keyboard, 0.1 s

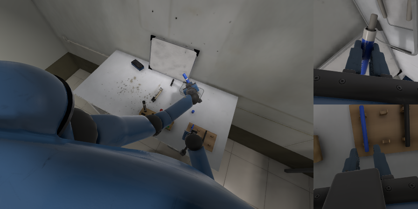R 207 783 215, 18 91 38, 90 0 -43, 30. L 246 748 585, 15 51 85, -81 55 -19, 19. Base. Camera 1604, 0 87 49, 100 0 0

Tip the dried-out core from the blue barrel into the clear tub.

R> a1 s3 e1 L> i2 j3 x19
